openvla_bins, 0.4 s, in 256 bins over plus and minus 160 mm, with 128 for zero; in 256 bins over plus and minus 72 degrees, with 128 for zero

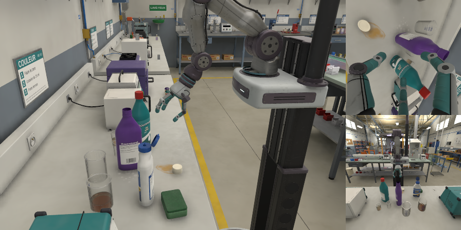R -26 -11 985, -55 80 25, -80 -59 12, 73, tips 0 -43 123, 38 22 123, -38 22 123. Camera 1504, 1 -92 -39

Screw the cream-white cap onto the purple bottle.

147 190 130 161 70 86 157 128 128 128 128 128 128 128 128 128
